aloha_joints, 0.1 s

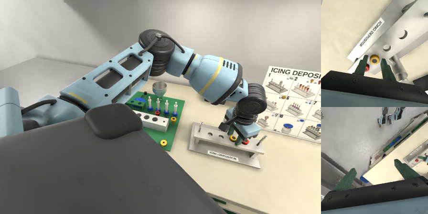R joints 4 131 41 106 -44 98 -141, 349 -314 1304, 0 0 -100, 0 100 0, 110. L joints 117 22 -115 89 95 -62 37, 537 88 966, 15 -8 -99, 48 88 0, 38. Torso joints 481. Base. Head 48 43. Camera 115 62 1409, 49 55 -68, 75 -67 0
[2.045, 0.380, -2.007, 1.555, 1.664, -1.081, 0.643, 0.34, 0.073, 2.290, 0.724, 1.850, -0.764, 1.713, -2.454, 1.00, 0.481, 0.000, 0.000, 0.000, 0.842, 0.744]

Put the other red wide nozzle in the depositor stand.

[2.062, 0.386, -1.993, 1.562, 1.677, -1.101, 0.639, 0.34, 0.074, 2.289, 0.724, 1.851, -0.764, 1.713, -2.454, 1.00, 0.481, 0.000, 0.000, 0.000, 0.841, 0.745]
